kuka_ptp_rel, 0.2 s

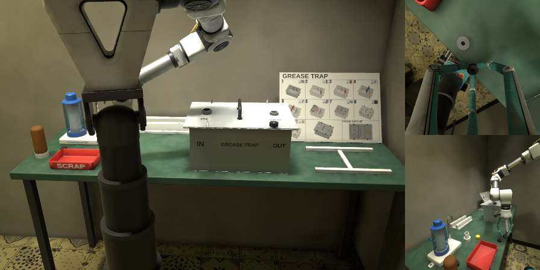R joints 67 23 -113 100 -120 65 -4, 330 -15 13, 0 0 -100, 3 -100 0, 22, tips 0 -17 198, 15 9 199, -15 9 199. Torso joints 478. Base. Camera -801 -38 610, 90 -19 -39, -22 -98 -1

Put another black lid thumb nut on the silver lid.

GRIP(6.8)
SET_middle({middle_x 0.4, middle_y -1.0, middle_z -0.6})
